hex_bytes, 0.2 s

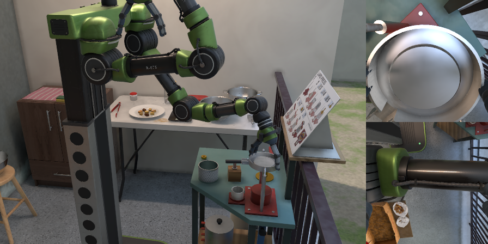R -139 193 1185, 0 100 0, 98 0 -20, 126, tips 0 -75 146, 12 74 147, -12 74 147. L 336 748 1307, 0 100 1, 57 0 -82, 122, tips 0 68 146, 12 -70 147, -12 -71 147. Base. Camera 1762, 0 40 92, 100 1 0

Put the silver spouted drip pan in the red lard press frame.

8008008008008008000008008008008008008008008008007FC7FAA2B800800800268800800800800800800800800800800800800
